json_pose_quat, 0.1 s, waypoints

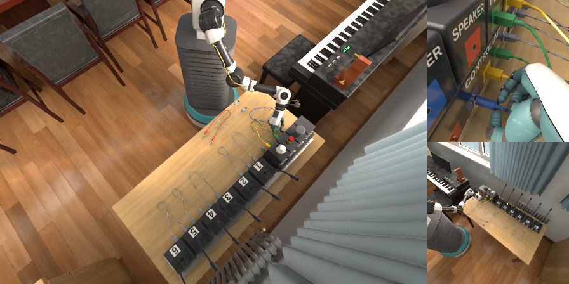R 499 -568 32, 41 -34 -85, -64 -77 0, 4, tips 18 33 106, 18 61 108, 7 43 74, -10 40 66, -22 39 60. Base. Camera 151 -1120 1199, -4 34 -94, 99 12 0
{"arm": {"position": [0.499, -0.568, 0.032], "rotation": [0.094, 0.905, -0.324, 0.259], "gripper": 0.004, "thumb": [0.018, 0.033, 0.106], "index": [0.018, 0.061, 0.108], "middle": [0.007, 0.043, 0.074], "ring": [-0.010, 0.040, 0.066], "little": [-0.022, 0.039, 0.060]}, "base": [0.000, 0.000, 0.000]}

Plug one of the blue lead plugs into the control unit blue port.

{"arm": {"position": [0.499, -0.568, 0.033], "rotation": [0.094, 0.905, -0.326, 0.255], "gripper": 0.001, "thumb": [0.018, 0.034, 0.106], "index": [0.019, 0.056, 0.108], "ring": [-0.010, 0.040, 0.065], "little": [-0.021, 0.039, 0.060]}}
